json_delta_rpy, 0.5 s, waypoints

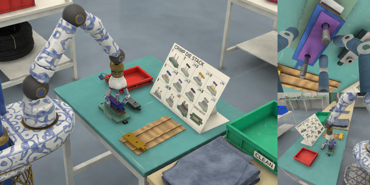R 472 -5 75, 0 0 -100, 100 -1 0, 56, tips 0 -54 147, 23 14 147, -23 13 147. Base. Camera -522 -1468 1279, 51 66 -55, 80 -60 1

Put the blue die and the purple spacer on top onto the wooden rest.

{"arm": {"position": {"x": -0.1, "y": 0.1, "z": -0.5}, "rotation": {"roll": 0.0, "pitch": -0.1, "yaw": 0.0}, "grip": 0.23, "thumb": {"thumb_x": 0.0, "thumb_y": 20.0, "thumb_z": 0.0}, "index": {"index_x": -6.0, "index_y": -4.0, "index_z": 0.0}, "middle": {"middle_x": 7.0, "middle_y": -4.0, "middle_z": 0.0}}, "base": {"forward": 0.0, "left": 0.2, "turn_left": 0.0}}
